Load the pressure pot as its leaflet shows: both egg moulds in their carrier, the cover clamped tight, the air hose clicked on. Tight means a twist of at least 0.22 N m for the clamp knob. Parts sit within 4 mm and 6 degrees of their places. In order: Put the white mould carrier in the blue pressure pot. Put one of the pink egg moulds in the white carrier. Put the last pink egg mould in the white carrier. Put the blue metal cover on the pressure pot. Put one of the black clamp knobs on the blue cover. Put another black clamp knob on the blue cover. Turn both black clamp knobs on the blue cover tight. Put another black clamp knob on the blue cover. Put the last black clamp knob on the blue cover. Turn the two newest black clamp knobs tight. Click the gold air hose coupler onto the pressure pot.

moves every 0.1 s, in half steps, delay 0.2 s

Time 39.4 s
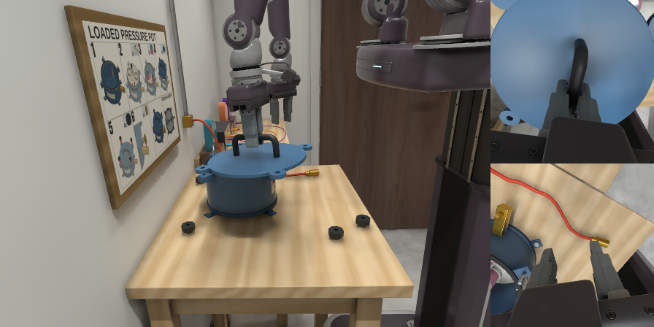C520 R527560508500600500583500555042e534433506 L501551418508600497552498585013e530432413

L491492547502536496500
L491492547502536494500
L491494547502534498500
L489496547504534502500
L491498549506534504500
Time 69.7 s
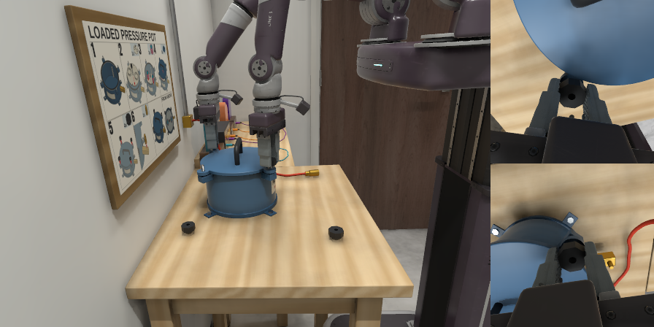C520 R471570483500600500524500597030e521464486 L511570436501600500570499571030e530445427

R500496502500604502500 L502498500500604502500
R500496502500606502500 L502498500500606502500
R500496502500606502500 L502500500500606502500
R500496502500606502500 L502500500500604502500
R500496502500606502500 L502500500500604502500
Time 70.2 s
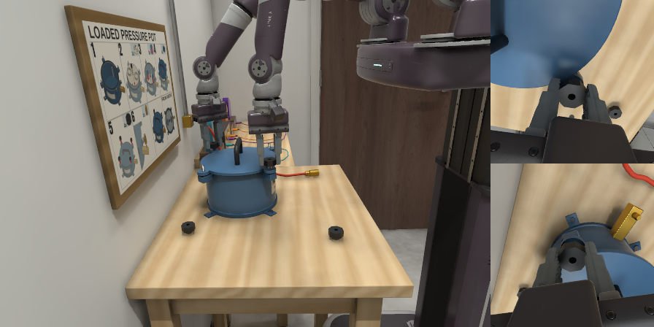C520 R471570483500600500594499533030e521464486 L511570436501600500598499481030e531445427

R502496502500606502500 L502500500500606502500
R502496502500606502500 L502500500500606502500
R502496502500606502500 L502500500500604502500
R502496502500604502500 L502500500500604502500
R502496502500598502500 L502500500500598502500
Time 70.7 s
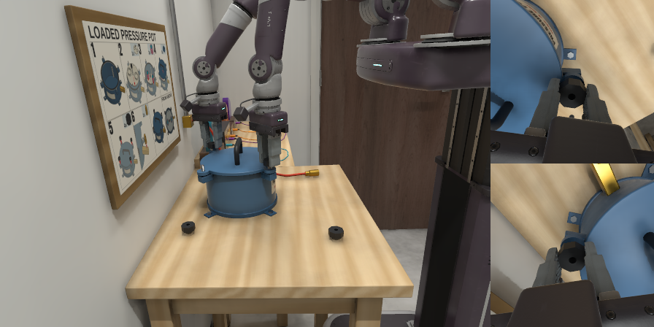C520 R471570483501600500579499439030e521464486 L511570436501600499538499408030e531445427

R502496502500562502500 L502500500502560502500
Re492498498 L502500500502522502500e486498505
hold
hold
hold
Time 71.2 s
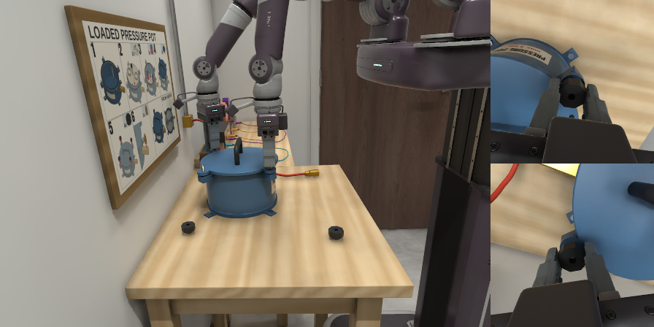C520 R471570483500600500543500410030e521464486 L510570436500600500492500400030e529445428

R502496502500456500515 L502500500502454500514
R502496502502412500512 L502500500502410500512
R504498500502394500500 L502498500502394502500
R504498498500392500500 L502498500500394502500
R502498500500394500500 L502498500500396500500
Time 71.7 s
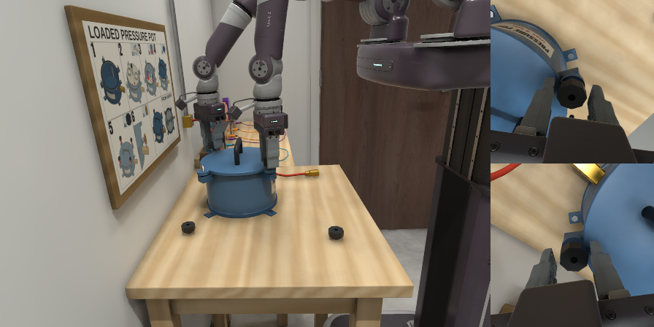C520 R471569483500600501582500443042e521464486 L511570436500600500543500410042e529445428

R502498500500394500500 L502498500502396500500
R502500500500394500500 L502498500502396500500
R504498500500394500500 L502498500500396498500
R504498500500394500500 L502498500500394498500
R502498500500394500500 L502498500500394500500
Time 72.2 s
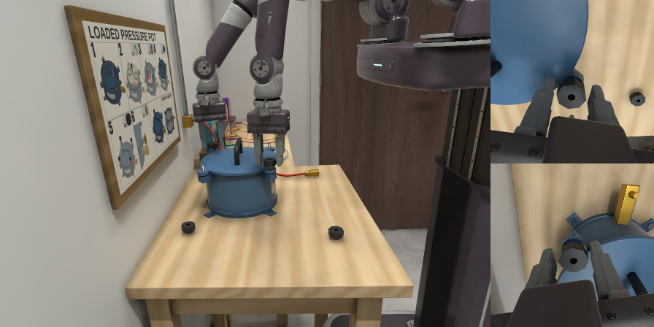C520 R471570483500600500592500538042e521464486 L511570436500600500599500486042e529445428

R502498500502396500500 L502498500500396500500
R502498498502396500500 L502498500502396500500
R502498498500394500500 L502500498502394500500
R502498500500394500500 L502500498500394500500
R504498500500394500500 L502498500500396500500
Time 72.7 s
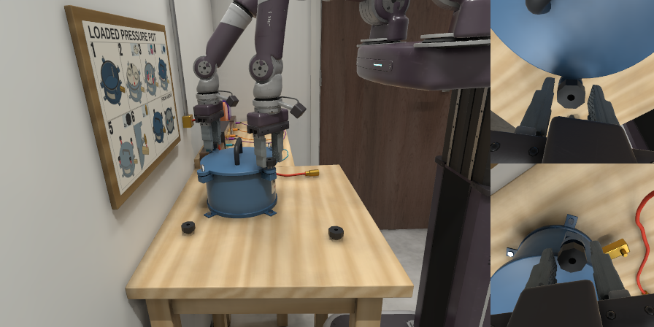C520 R470570483500600500519500598042e521464486 L510570437500600500566500575042e529445428

R504498500500394500500 L502498500500396500500
R502498500502394500500 L504498500502396500500
R502498500502394500500 L504498498502394500500
R502498498500394500500 L502498498500394500500
R502498498500396500500 L502500500500396500500
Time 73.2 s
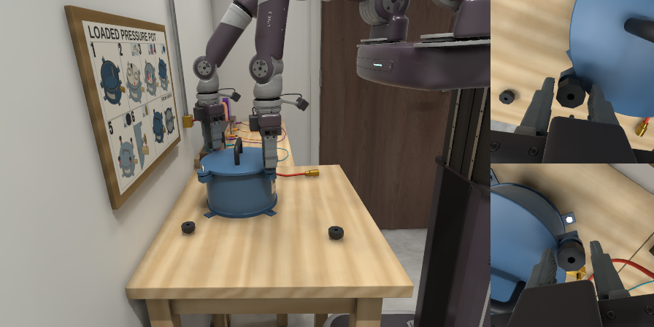C520 R471570483500600500427500569042e521464486 L511570437500600500474500596042e529445428

R502498500500394502500 L502500500502396500500
R502498500500394502500 L502498500502394500500
R502498500502396500500 L502496500500394500500
R502498500502396500500 L502498500500396500500
R502498498500394500500 L502498498502396500500
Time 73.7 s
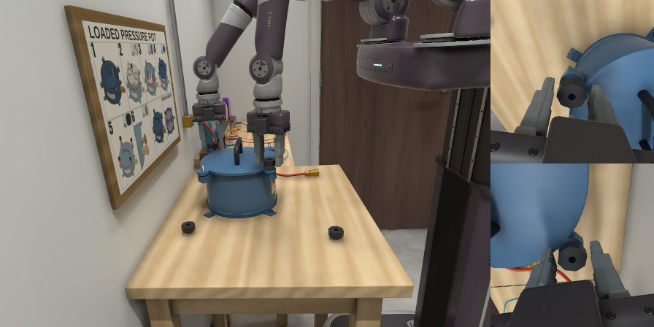C520 R471570483500600500403500477042e521464486 L511570437500600500405500531042e530445428

R502498498500394500500 L502498498502396500500
R502496500500394502500 L502498500500396500500
R504496500500402502500 L502500500500402500500
R502498500500440500500 L502498500500438502500
R502498500500478500500 L502498500
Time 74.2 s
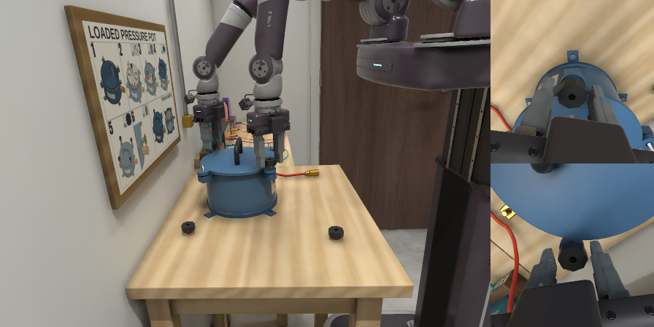C520 R471570483500600500469500405042e521464486 L511570436500600500424500435042e529445428

L502498500500498500500
hold
hold
R502498498500500500460 L502498500500500500460
R502498498500500500460 L502498500500500500460
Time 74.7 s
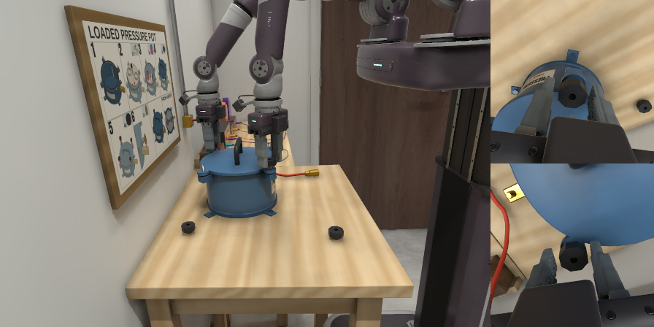C520 R471570483500600500473500404042e521464486 L511570437500600500427500432042e530445428

R502498500500500500468 L502498500500500500469
hold
R502498500500508500500 L502498500500508500500
R502498500500544500500 L502498500500544500500
R502498500500584500500 L502498500500584500500
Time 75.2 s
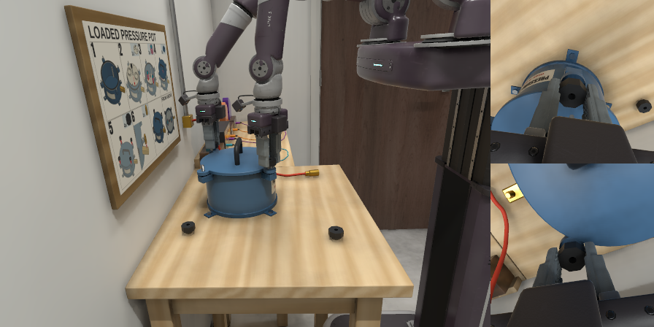C520 R471570483500600500471500404030e521464486 L510570436500600500425500434030e530445428

R502498500500602500500 L502498500500602500500
R502498500500606500500 L502498500498604502500
R502498500500606500500 L502498500498606502500
R502498500500606500500 L502498500500606502500
R502498500498606500500 L502498500500606502500
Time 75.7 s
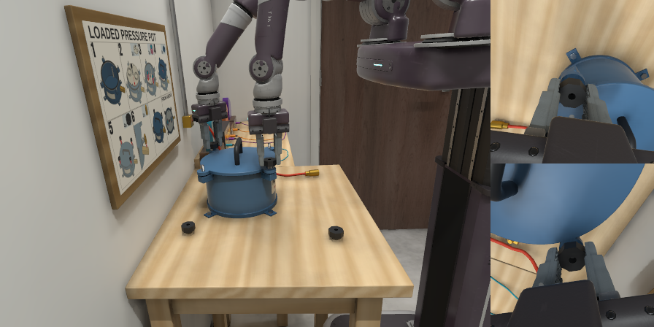C520 R471570483500600500407500463030e521464486 L511570437500600500401500516030e530445428

R502498500498606500500 L502498500500606502500
R502498500498606500500 L502498500500606502500
R502498500498606500500 L500498500500606502500
R500498500498606502500 L500498500500604502500
R500498500498606502500 L500498500500604502500
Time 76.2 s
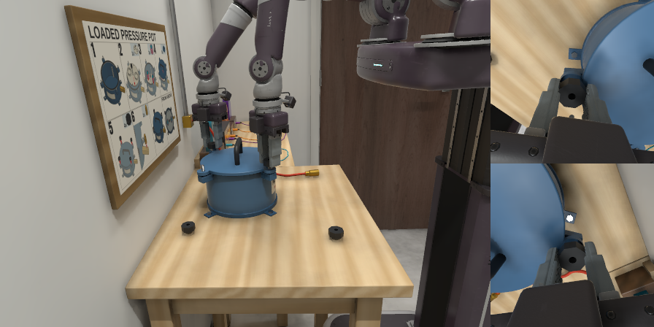C520 R471570483500600500424500565030e521464486 L511570436501600500469500595030e530445428

R500498500498606502500 L500498500500606502500
R500498500498606502500 L500498500500606502500
R500498500500606502500 L500498500500606502500
R500498500500606502500 L500498500500606502500
R500498500500606502500 L500498500500606502500
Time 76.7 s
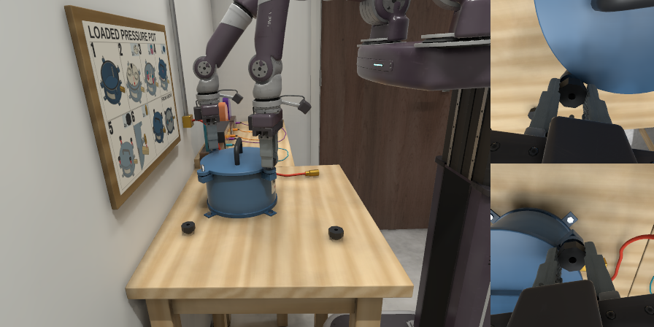C520 R471570483500600500503500600030e521464486 L511570436501600500554499584030e530446427

R500498500500606502500 L500498500500606502500
R500498500500606502500 L500498500500604504500
R500498500500606502500 L500498500500604504500
R500498500500606502500 L500498500500606502500
R500498500500606502500 L500498500500606502500
